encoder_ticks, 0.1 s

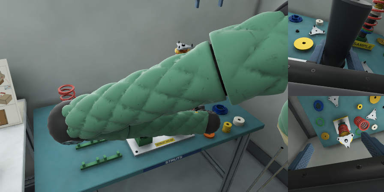R joints 85 25 -69 102 -91 109 -105, 742 7 565, 0 0 -100, 0 100 0, 110. L joints 44 52 -100 129 -39 -90 105, 571 193 169, 96 10 -24, 10 -99 0, 45. Torso joints 815. Camera -136 605 744, 79 -27 -55, -31 -95 2
3016,2336,1262,3204,1011,3291,856,110,2547,2637,905,3515,1600,1028,3241,45,815

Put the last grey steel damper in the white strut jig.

3016,2336,1262,3204,1011,3291,856,110,2545,2638,903,3513,1586,1029,3243,35,816
